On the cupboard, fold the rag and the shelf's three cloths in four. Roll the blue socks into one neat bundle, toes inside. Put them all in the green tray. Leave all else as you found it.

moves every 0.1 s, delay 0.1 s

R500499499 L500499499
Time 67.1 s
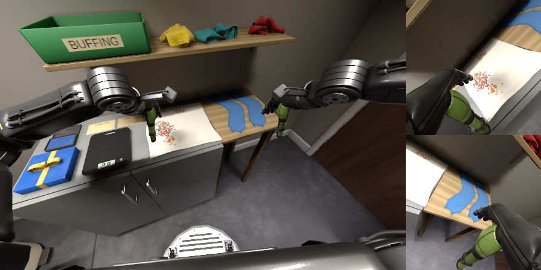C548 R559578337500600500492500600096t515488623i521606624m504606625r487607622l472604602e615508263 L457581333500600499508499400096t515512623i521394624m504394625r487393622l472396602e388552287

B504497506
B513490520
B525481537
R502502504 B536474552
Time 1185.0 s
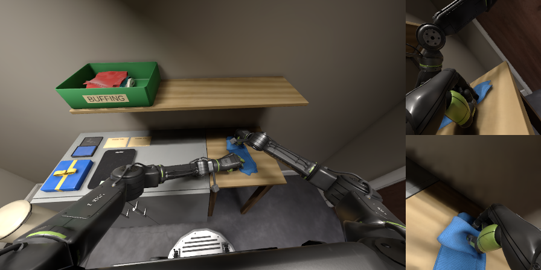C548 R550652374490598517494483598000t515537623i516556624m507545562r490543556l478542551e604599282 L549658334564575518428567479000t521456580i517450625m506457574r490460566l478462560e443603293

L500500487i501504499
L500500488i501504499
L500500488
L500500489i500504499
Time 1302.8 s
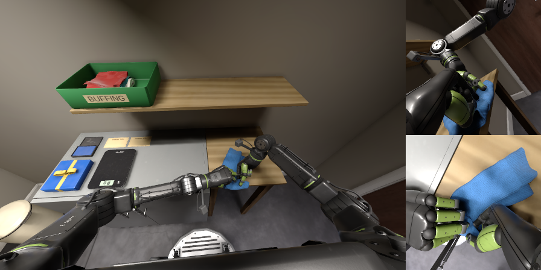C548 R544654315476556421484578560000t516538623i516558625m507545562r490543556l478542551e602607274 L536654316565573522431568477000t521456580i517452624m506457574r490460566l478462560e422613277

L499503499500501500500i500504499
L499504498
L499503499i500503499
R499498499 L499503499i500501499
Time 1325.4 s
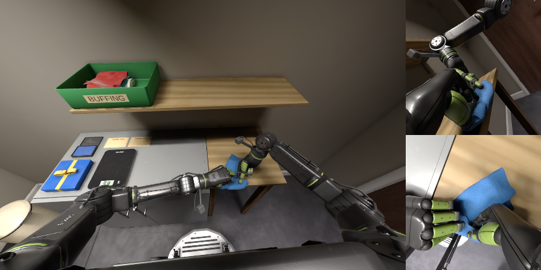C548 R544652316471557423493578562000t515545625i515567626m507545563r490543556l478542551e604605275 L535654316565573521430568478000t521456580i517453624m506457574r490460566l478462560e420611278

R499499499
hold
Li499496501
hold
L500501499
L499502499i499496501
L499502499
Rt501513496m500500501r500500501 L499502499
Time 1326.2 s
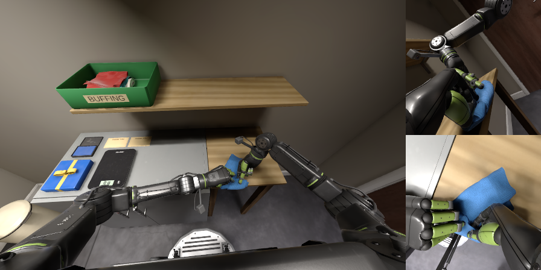C548 R544652316471558423493578562000t515545625i515567626m507545563r490543556l478542551e604605275 L534655316565573521430568478000t521456580i517452625m506457574r490460566l478462560e420611278

Rt501505498i502488498m500499504r500499502l501498502 L500502499
Rt500493499i501492499m500497506r500498505l501498506 Li500498500
R500498500t501494498i501493499m500499509r500498508
Rt499490498i500493499r500499507l500499503
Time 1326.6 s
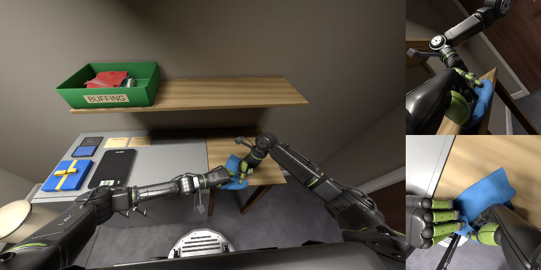C548 R544652316471558423493578562000t516542626i515567626m507543567r490541558l479540554e604605275 L534655317565573521430568478000t521456580i517451625m506457574r490460566l478462560e420612278

Rt499492498i501493499l500500502
Rt499490499i500496499m499500502r500500502l500500502
hold
Rt500496501i500502499m500500501l500500501 Li499497500
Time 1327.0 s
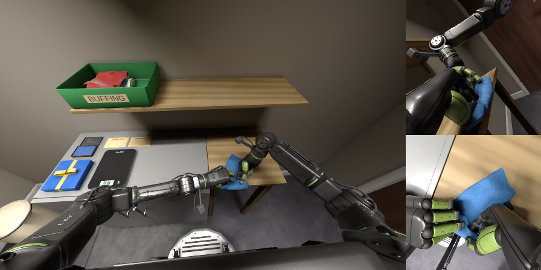C548 R545652317471557423493578562007t515530623i515562626m506544573r490540565l479540558e604605275 L534655317565573521430568478000t521456580i517452625m506457574r490460566l478462560e420612278

R499498500t500499501i500503499 Li499497500
Ri500504500l500499501 Li499496500
Rt500501500
Rt500501500 Li499496501
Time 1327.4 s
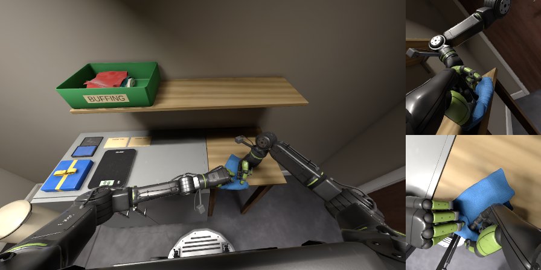C548 R545652317471558423492578562013t515526624i515565625m506544574r490540566l478539559e604605275 L534655317565573521430568478000t521456580i517452625m506457574r490460566l478462560e420612278

R500499499i499501500 Li499496501
Li499496501
hold
R500499501 L499500499i499496500
R501498503501500500500
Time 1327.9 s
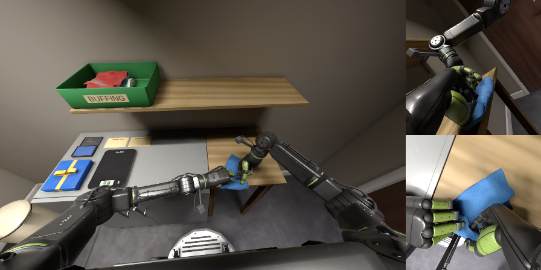C548 R545652317471557423492578562013t515527624i515567625m506544574r490540566l478539560e604605275 L534655317565573521430568478000t521456580i517450625m506457574r490460566l478462560e420612278

R501497505502500500500 L500501499500500499500
R502496506502500500500i500499500 L500501499
R502496507503500500500
R502496506503500500500
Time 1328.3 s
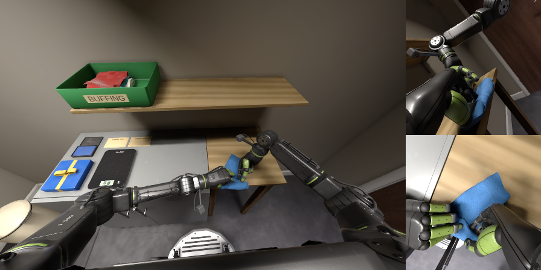C548 R546651320471559425492577564012t515527624i515566625m506544574r490540566l478539560e604604276 L534656317565573521431569478000t521456580i517450625m506457574r490460566l478462560e420612278

R502496504503500500500
R501496502504500500500t500499500i500501500
R499495499506501500500
R499494497507502500500t500498500i500502500
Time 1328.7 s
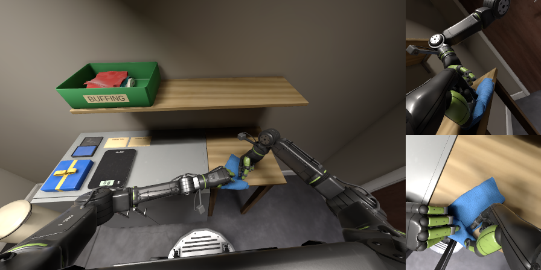C548 R547650322471563428492574567012t515527624i515566625m506544574r490540566l478539560e605604276 L534656316565573521431569478000t521456580i517450625m506457574r490460566l478462560e420612278

R499493496509503500500
R498493495511504499500t500498500i500502500
R498493494512504499500
R498493494513505499500t500498500i500502500
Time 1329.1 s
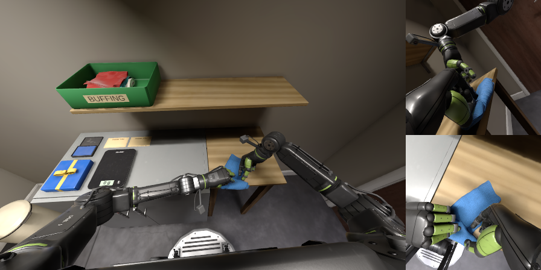C548 R546648321469572438496564577015t515525624i515568625m506544574r490540566l478539560e609602270 L534656316565573521431569478000t521456580i517450625m506457574r490460566l478462560e420612278

R498492493514505499500
R498493492515505499500t500498500i500502500
R498494492516505498500
R497495492515504498500t501498500i500502500
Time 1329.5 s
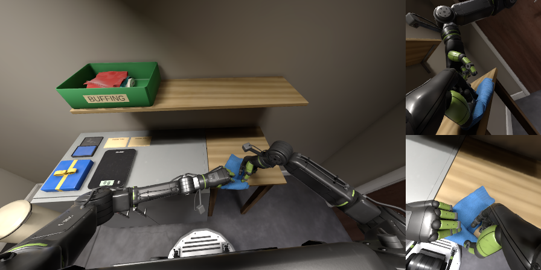C548 R546645319466586461505543590019t515523624i515570625m506544574r490540566l478539560e615600262 L534656317565573521431569478000t521456580i517450625m506457574r490460566l478462560e420612278

R497495492515503498500
R497497492515502498500t500498500i500502500
R498498492514501497500i500502500
R498499491514501496500t500497500i500503500
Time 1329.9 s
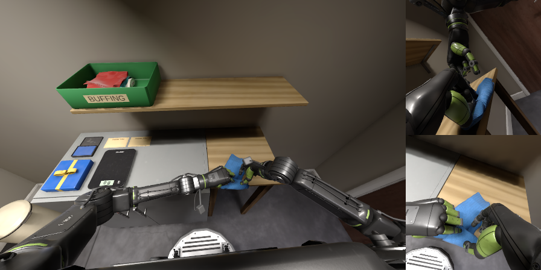C548 R545645317468593483509521597022t515521624i515573625m506544574r490540566l478539560e618599254 L534656317565573521431569478000t521456580i517450625m506457574r490460566l478462560e420612278

R497501490515501494500
R497502489516500493500t500497500i500502500
R497501489516500493500
R497502489516501492500t500497500i500502500
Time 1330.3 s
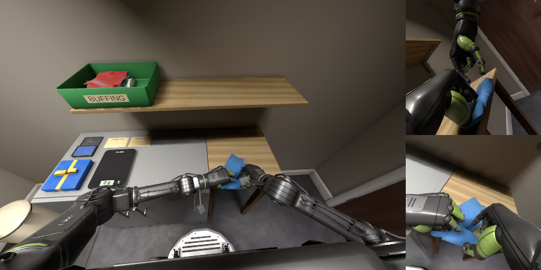C548 R545645314477597506511497599026t515518624i515575625m506544574r490540566l478539560e618601245 L534656317565573521431569478000t521456580i517450625m506457574r490460566l478462560e420612278

R498503489516502492500
R498503490516501492500t500497500i500503500e491509475
R498503491516500493500e491506477
R498503493516500494500t500498500i500503500e491505477
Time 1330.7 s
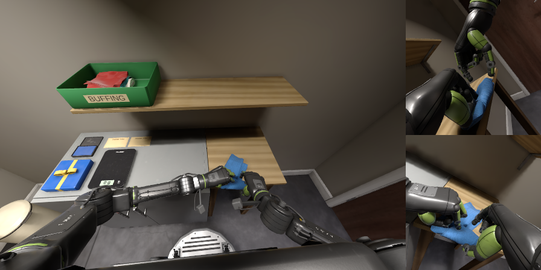C548 R544647311489595529510472595030t515515624i515578625m506544574r490540566l478539560e614606234 L534656317565573521431569478000t521456580i517450625m506457574r490460566l478462560e421612278

R498504494516500496500e492503478
R498504495515500497500
R499504497514499498500
R499504498515498499500
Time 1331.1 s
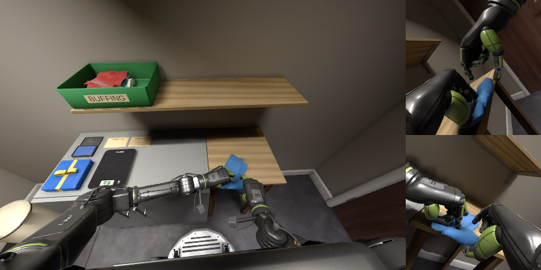C548 R544649309494586550508450586033t515514624i515580625m506544574r490540566l478539560e610607224 L534656317565573521431569478000t521456580i517450625m506457574r490460566l478462560e421612279

R499505498516498500500
R499506497516498500500
R498506497516498499500
R498506498516498499500
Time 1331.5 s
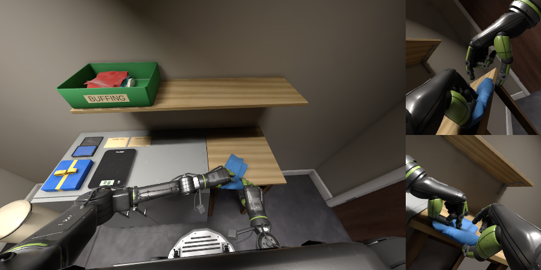C548 R544651309493572569505431572033t515514624i515580625m506544574r490540566l478539560e608608219 L534656317565573521431569478000t521456580i517450625m506457574r490460566l478462560e421612279

R499506499516499500500
R499506498515499500500
R499505499513498500500
R499504499511498500500
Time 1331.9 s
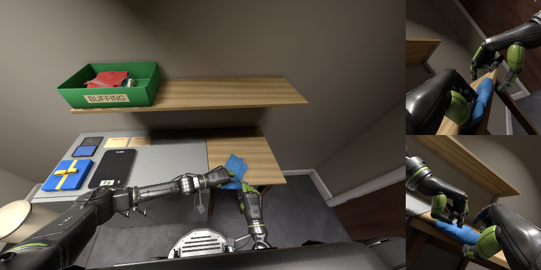C548 R544653309492556583503417556033t515514624i515580625m506544574r490540566l478539560e604611219 L534656317565573521431569478000t521456580i517450625m506457574r490460566l478462560e421612279

R499504499510499500500
R499503499508499499500
R499501500505499499500
R499501500503500500500
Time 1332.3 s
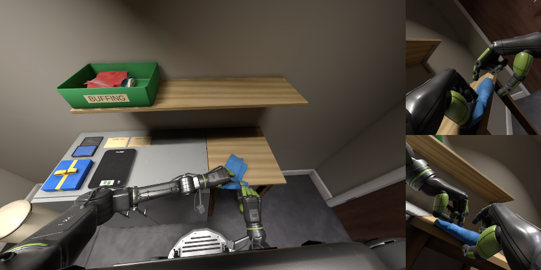C548 R543654309490542590501409542033t515514624i515580625m506544574r490540566l478539560e602614222 L534656317565573521431569478000t521456580i517450625m506457574r490460566l478462560e421612279

hold
hold
hold
R500499499
R501499499
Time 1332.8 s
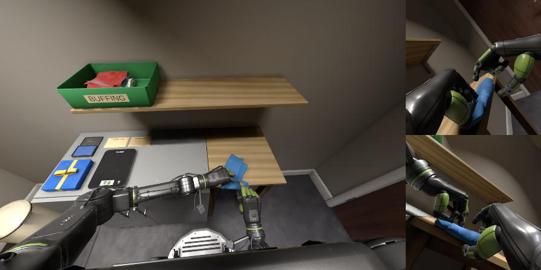C548 R543654309490540591502409540033t515514624i515580625m506544574r490540566l478539560e601615223 L534656317565573521431569478000t521456580i517450625m506457574r490460566l478462560e421612279

hold
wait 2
R500500500t500503500i500497500
R499501501t500508500i500493500m500500498r500500498l501501498
R499502501501500500500t500502500i500499500m499500500r500501500l501500500
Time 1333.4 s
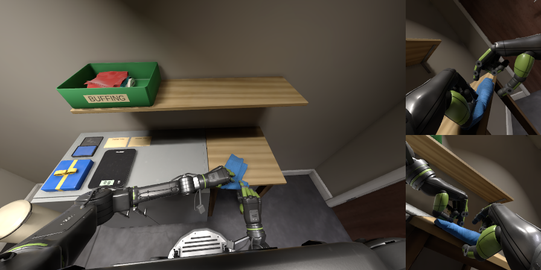C548 R544654309490540591502409540032t515514624i515580625m506544574r490540566l478539560e601615223 L534656317565573521431569478000t521456580i517450625m506457574r490460566l478462560e421612279

R498503501t500506500i500495500m500500499r500500499l501500499
R498504502501501500500t500501500i500498500m500500501r500500501l500500501
R499504502502501500500t500505499i500493499m500500499r500500499l500500499
R499504501t500501500i500499500m500500501r500500501l500500501 Li500497500
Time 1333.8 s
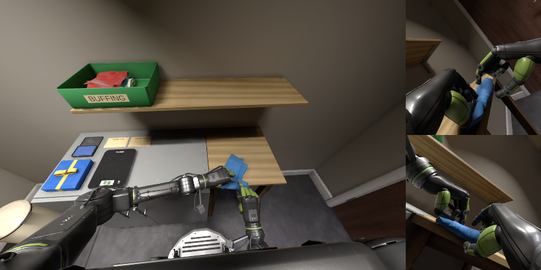C548 R543656310490539592502408539023t515520624i515574625m506544573r490540565l479539559e600616223 L534656317565573521431569478000t521456580i517450625m506457574r490460566l478462560e421612279

R499503500501500500500t500504500i500495500m500500499r500500499l500500499
R499502500501501500500t500499500i500500501m500500501r500500501l500500501
R499502500501501500500t500504499i500495499m500500499r500500499l500500499 Li499497500
R499502500502501500500t500501500i500498500m500500501r500500501l500500501 Li499497500
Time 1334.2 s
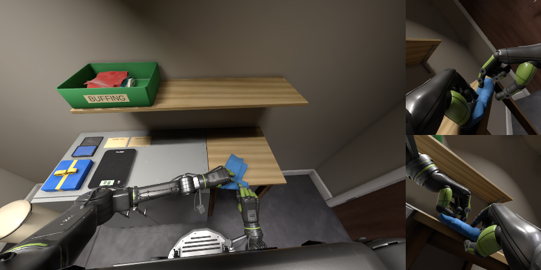C548 R543658310491537593502407537019t515523624i515571625m506543573r490540565l479539559e598617224 L534656317565573521431569478000t521456580i517450625m506457574r490460566l478462560e421612279

R500502500t500505500i500494499m500500499r500500499l500500499
R500502500501500499500t500499501i500499500m500500501r500500501l500500501
R499501500501500499500t500504500i500495499m500501500r500500499l501500500
R499501500t500499500i500499500m500500502r500500501l501500501
